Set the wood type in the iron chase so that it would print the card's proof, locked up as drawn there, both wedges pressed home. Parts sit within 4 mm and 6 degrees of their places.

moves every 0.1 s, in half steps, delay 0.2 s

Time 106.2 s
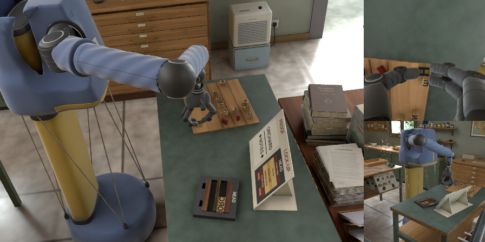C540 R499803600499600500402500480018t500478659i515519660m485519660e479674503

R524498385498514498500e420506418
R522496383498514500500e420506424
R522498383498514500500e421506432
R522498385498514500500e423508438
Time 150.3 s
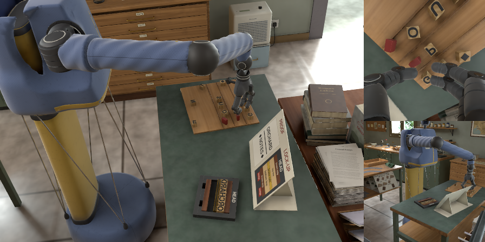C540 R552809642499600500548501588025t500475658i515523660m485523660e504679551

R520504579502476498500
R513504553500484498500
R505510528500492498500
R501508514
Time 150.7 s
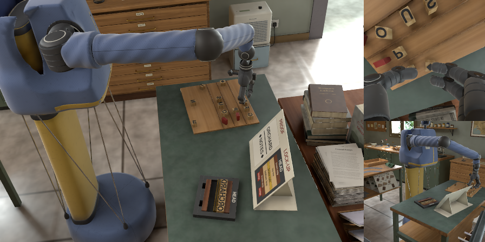C540 R556810657500600500533501594025t500475658i515523660m485523660e508679568

hold
hold
hold
R498506502500498500500
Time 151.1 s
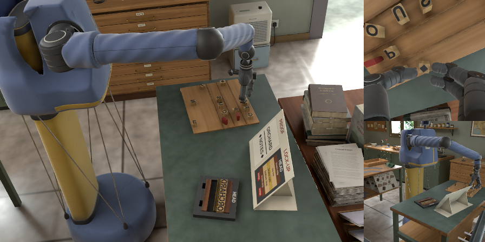C540 R556811658500600500533500594025t500475658i515523660m485523660e508681570

R500514500
R500518500500500500500
R500516502
R498510502
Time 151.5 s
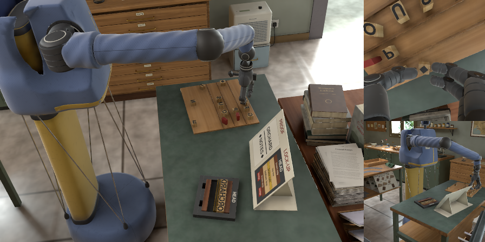C540 R556814658500600500532500595025t500475658i515523660m485523660e508682570

R498504502
hold
hold
hold
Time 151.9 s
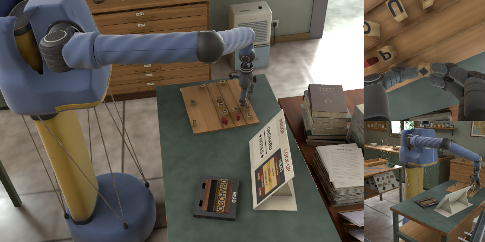C540 R556816658500600500532500595025t500475658i515523660m485523660e509684570

hold
hold
R496498500
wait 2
R498498502
hold
Rt500504500i500496500m500496500
Rt500505500i500495500m500495500
Ri500495500
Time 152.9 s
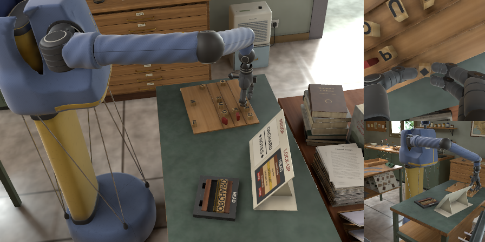C540 R556816658500600500532500595025t500475658i515523660m485523660e509684570

Rt500499500i500498500m500499500
Rt500500499i500499499m500499499
Rt500502499i500498499m500498499
R498498502t500502499m500499499
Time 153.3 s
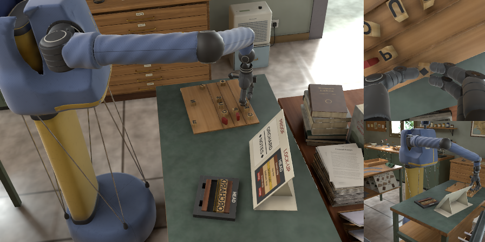C540 R556816658500600500532500595019t500477658i515519660m485519660e509684570

R498488502t500503499i500498499m500498499
R498476502
R496456498t500503499m500498500
R494444492500496500500e495462486
R487448471500490500500i500497499
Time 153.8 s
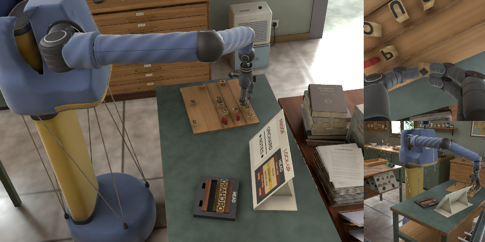C540 R556813657500600500532500595018t500478658i515519660m485519660e508681569

R479466447498484500500
R470484418500476500500
R465494402500468502500
R461498390500466502500e469480404
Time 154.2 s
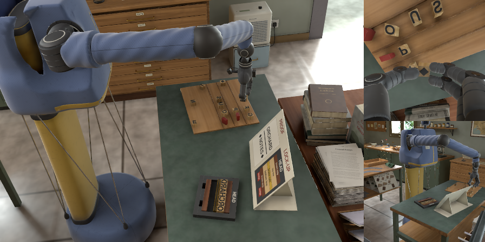C540 R553804649501600500524500597018t500478659i515519660m485519660e505674557

R459498388500464502500e465478406
R459496388498464500500e461480406
R457498388498464500500e457486406
R457498388498466502500e452486408
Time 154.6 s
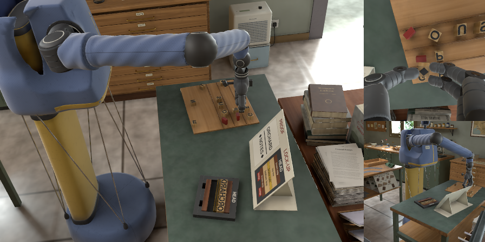C540 R546804625500600501498499600018t500478659i515519660m485519660e498669536

R459496388500466502500e448490409
R459498388500464502500e443490407
R459496388500464500500e440486415
R459498388498466500500
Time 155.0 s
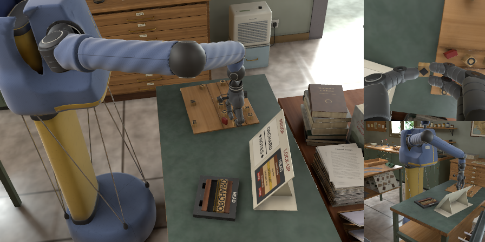C540 R538804601500600501472500596018t500478659i515519660m485519660e486665516

R459496388498466500500
R459498390498466502500
R459498388498464502500e430498424
R457498388498464502500e425494428
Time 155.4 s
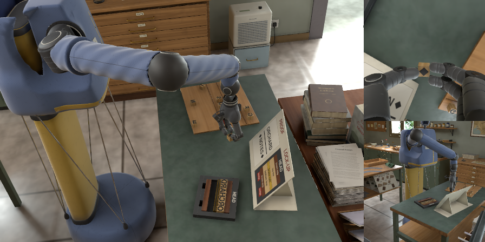C540 R530804576501600501449500586018t500478659i515519660m485519660e472664497

R459496388500464500500e421498430
R459498390500466500500e419506432
R459498388498466500500e417506436
R459498388498464500500e415508440
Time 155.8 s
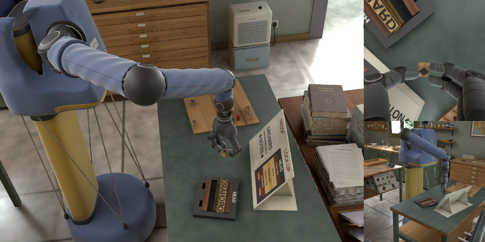C540 R521804549500600501426499567018t500478659i515519660m485519660e454663481

R459496390498464500500
R461496394498466500500
R463498398498468502500
R463500396498468502500e416552452
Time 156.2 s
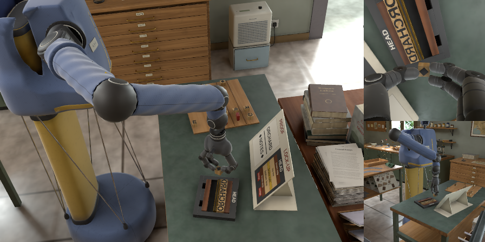C540 R514804527500600501412500548018t500478659i515519660m485519660e435665468

R463500396498468500500e402572447
R464510408498472500500e420576460
R473516429498478500500e445560475
R484520455496486500500e469538486
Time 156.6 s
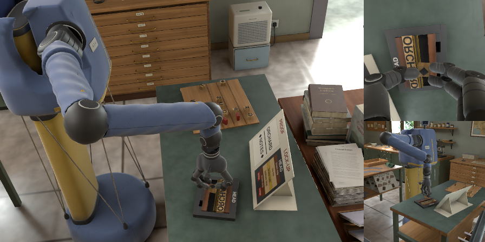C540 R507804505500600501403500526018t500478659i515519660m485519660e416678458

R491516478498492500500
hold
R498500502498500500500
hold
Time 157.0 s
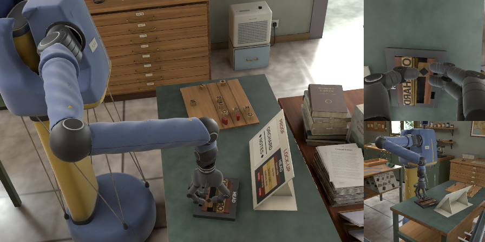C540 R504809496500600501401500516018t500478659i515519660m485519660e411683456

hold
R498500502
R498506504
R498508504
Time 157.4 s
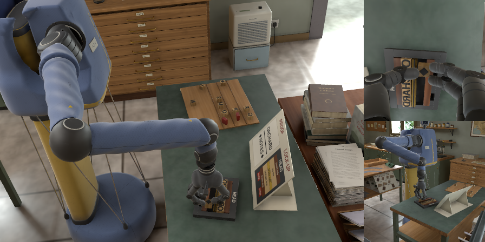C540 R504809496500600500401500516018t500478659i515519660m485519660e412683456

R500506502
R506502498e504514500
R510498498e506514500
R506498498e504508500
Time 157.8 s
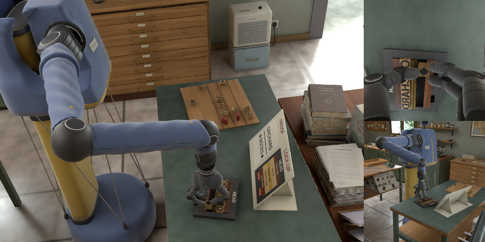C540 R505811496500600500401500516018t500478659i515519660m485519660e412684456

R504498498e504502500
hold
R498500500
R498506500
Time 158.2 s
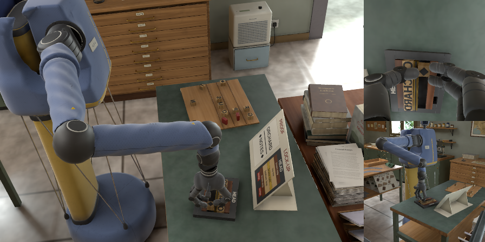C540 R506812495500600500401500517018t500478659i515519660m485519660e413685456

R498508498
R496508498
R496508498t500504498m500497498
R498506500
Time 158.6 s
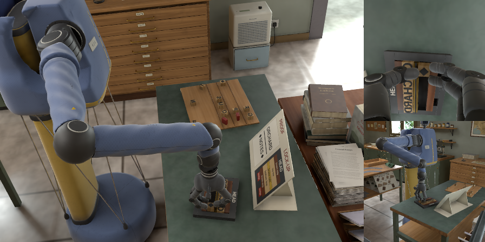C540 R506814495500600500401500516018t500478659i515519660m485519660e413685456

R498504502
hold
hold
Rt500502499i500499499m500498499
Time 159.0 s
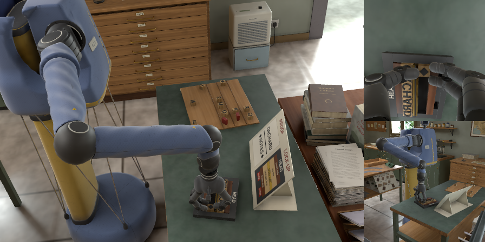C540 R506815494500600500401500516018t500478658i515519660m485519660e413686456

Rt500500501i500499500m500499500
Rt500498500i500502500m500502500
Rt500497500i500503500m500503500
Rt500496500m500504500
hold
Ri500501500
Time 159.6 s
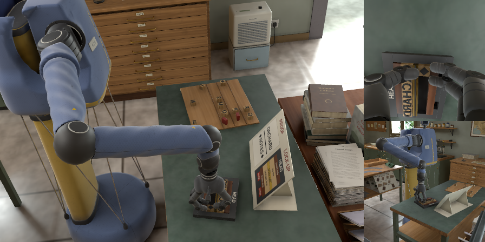C540 R506815494500600500401500516022t500477658i515522660m485522660e413686456

Rt500498501i500501500
R498492502t500498501
R498482502
R497470514i500501500
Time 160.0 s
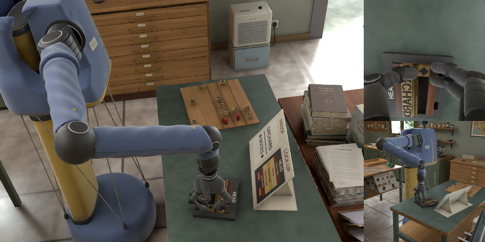C540 R506815494500600500401500516026t500475658i515523660m485523660e413686456

R496464534500498500500t500501500
R495468560500496500500
R492482588500494500500
R491494608500492500500e545492516
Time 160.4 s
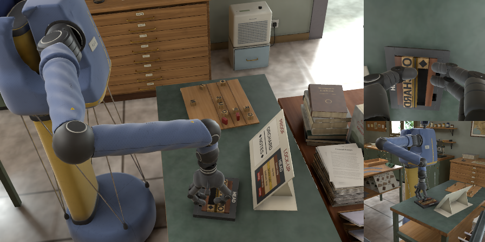C540 R505809503500600500401500515026t500475658i515523660m485523660e414685456

R490498618500492500500e559486523
R490496624500490502500
R488496624502490502500
R488496626502492500500e570492534
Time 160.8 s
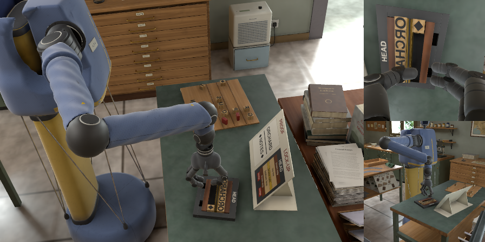C540 R503809524500600499400500509026t500475658i515524660m485523660e426682461

R488496622502492500500
R488496624502492500500
R490498626502490500500e584498550
R490498624500490500500e587492556
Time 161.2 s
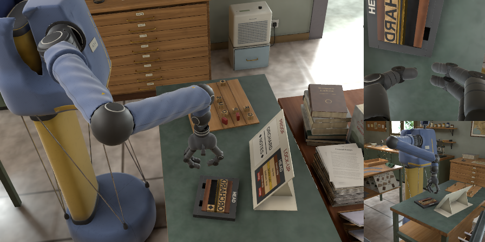C540 R500809554500600500400500502026t500475658i515524660m485523660e443681470

R490496626500492500500e591496567
R488498624502492500500e583502566
R488496624502490500500e583502572
R488496624502490500500e584504582
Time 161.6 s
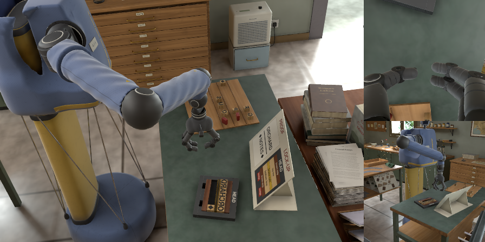C540 R498809577500600499400500497026t500475658i515524660m485523660e463679485

R488498624502492500500e582506588
R490498626502492500500e579506594
R490496624500492500500e577506600
R488496624500490500500e571510602
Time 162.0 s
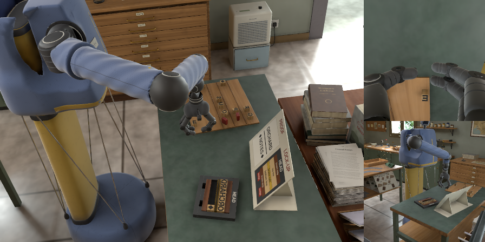C540 R496809606500600500401500489026t500475658i515524660m485523660e481679506

R488496624502490500500e563508603
R488498622502492500500e557508605
R490498624500492500500e555510609
R490498624500492500500e549512611
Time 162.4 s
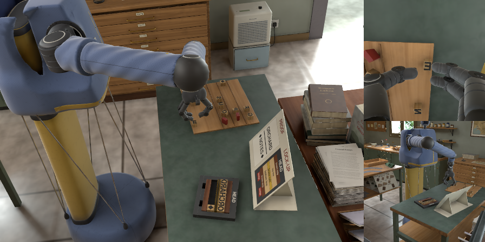C540 R493808629500600500401500484026t500475658i515524660m485523660e496680530

R490498622502492500500e541508612
R491498608502492500500
R490502586502494500500
R491508560500496498500
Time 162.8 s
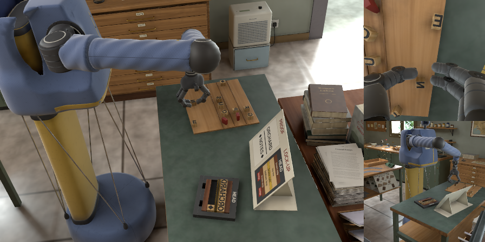C540 R492808654500600500402500478026t500475658i515524660m485523660e505681555

R496510534500498498500
R497508514
R498504504
hold
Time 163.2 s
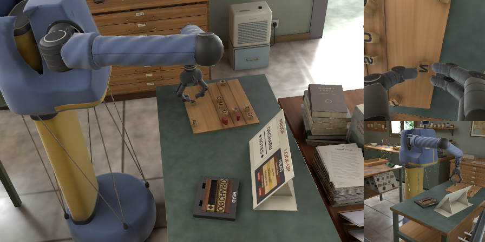C540 R490811662500600500403500476026t500475658i515524660m485523660e507684564

hold
R498504504500498500500
R498512504
R500516502
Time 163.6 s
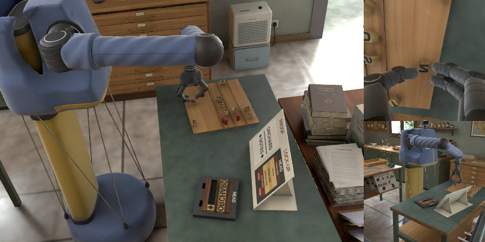C540 R490812662500600500403500475026t500475658i515524660m485523660e508684564

R500516502
R498512502
R496506502
R498502502
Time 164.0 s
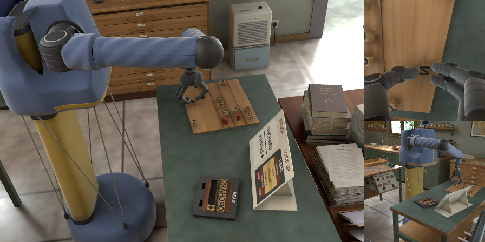C540 R491815662500600500403500475026t500475658i515524660m485523660e508687565

hold
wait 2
Rt500505501i500495500m500495500
hold
Rt500504500i500495500m500495500
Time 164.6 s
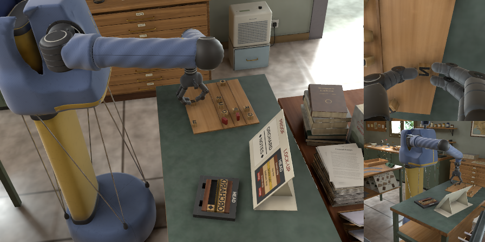C540 R491816662500600500403500475024t500476658i515523660m485523660e508687565

Rt500499500i500499500m500495500
Rt500500499i500498499m500499499
Rt500502498i500498498m500498498
R498494502
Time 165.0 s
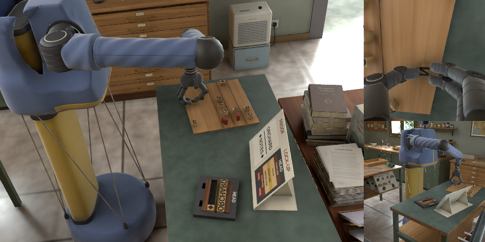C540 R491815662500600500403500475019t500478659i515520661m485519661e508687565

R498482502t500503499i500497499m500498499
R498464498
R498448494e495462480
R499446480502502500500e490458465
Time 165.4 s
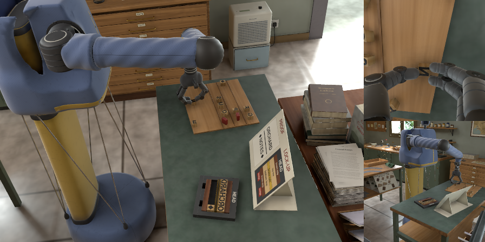C540 R491813662500600500403500475018t500478659i515519660m485519660e508685564

R500460456500504500500e485472443
R504478426500506500500e476486415
R507492402500508502500e467496396
R510494386500508500500e458496382
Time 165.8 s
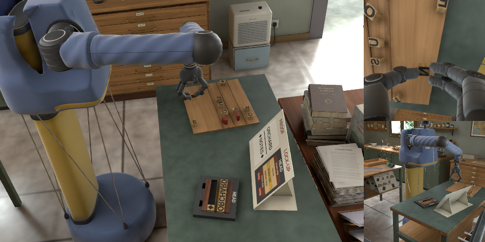C540 R491804655500600501403500477018t500478659i515519660m485519660e504678553

R508498380498508500500e450500375
R506498380498510500500e444500381
R506498380498510502500e438498383
R508496380500510500500e428498380
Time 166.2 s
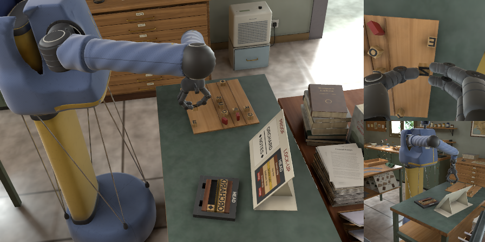C540 R494804627500600501401500484018t500478659i515519660m485519660e495677527

R508500380500508500500e422502384
R508498380498508500500e419502392
R508498382498510500500e417502400
R508498382498510500500e413506404
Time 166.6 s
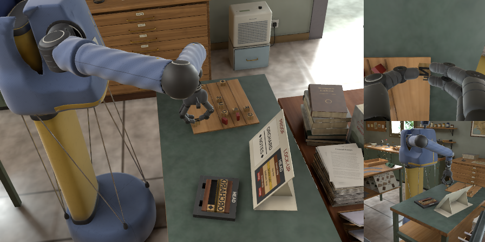C540 R496804604500600501401500490018t500478659i515519660m485519660e479677502

R510498380498510500500e410506411
R508498378498510500500e404506413
R506498380498508500500e406508423
R508496380498508500500e407508431
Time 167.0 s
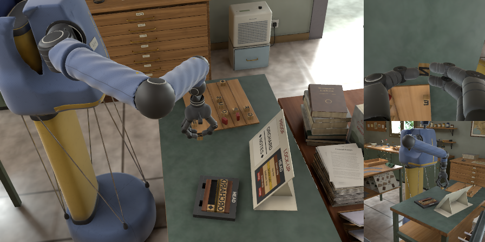C540 R499804575500600501400500498018t500478659i515519660m485519660e460677483

R510496380498510500500e409512437
R508498380498510500500e409512441
R508498380498510500500e414510450
R508498380498510498500e416512456
